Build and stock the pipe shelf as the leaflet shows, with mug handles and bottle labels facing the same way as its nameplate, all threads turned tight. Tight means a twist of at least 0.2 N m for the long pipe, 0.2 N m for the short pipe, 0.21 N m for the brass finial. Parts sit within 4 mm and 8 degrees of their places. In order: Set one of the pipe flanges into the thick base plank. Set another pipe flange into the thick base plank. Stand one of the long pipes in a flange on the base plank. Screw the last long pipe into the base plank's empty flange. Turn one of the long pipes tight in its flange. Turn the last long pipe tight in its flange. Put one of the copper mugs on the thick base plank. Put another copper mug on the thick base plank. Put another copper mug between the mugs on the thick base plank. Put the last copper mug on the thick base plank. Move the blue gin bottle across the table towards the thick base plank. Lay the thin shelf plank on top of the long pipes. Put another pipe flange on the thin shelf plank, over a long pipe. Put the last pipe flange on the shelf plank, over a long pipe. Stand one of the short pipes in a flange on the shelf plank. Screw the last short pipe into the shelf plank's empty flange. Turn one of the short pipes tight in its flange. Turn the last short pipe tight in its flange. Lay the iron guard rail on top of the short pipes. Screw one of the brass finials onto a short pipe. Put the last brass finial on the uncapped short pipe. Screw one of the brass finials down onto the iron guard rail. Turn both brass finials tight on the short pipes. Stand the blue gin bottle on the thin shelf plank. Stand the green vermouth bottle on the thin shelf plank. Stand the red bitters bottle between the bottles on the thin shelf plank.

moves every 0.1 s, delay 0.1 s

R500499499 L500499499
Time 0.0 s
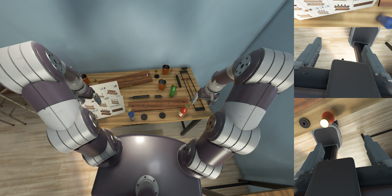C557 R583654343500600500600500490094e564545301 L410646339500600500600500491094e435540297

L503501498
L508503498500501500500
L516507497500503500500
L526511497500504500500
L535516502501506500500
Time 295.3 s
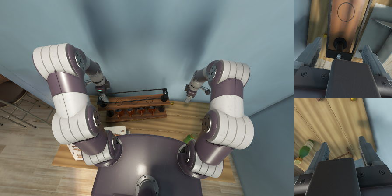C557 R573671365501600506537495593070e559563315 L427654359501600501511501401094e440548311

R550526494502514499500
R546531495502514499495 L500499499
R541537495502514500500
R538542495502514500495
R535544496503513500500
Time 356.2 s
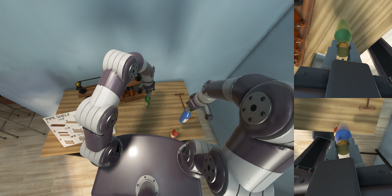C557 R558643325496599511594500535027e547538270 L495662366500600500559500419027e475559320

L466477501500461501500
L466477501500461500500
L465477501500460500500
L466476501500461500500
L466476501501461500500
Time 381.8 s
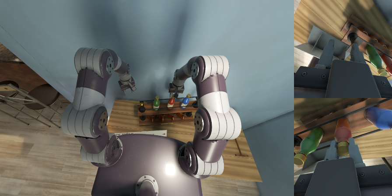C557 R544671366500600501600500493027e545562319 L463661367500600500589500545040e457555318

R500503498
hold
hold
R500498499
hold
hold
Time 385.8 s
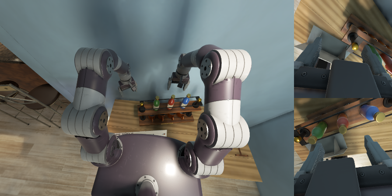C557 R544646366500600501600500493094e545549308 L463661367500600500589500545094e457555319

done
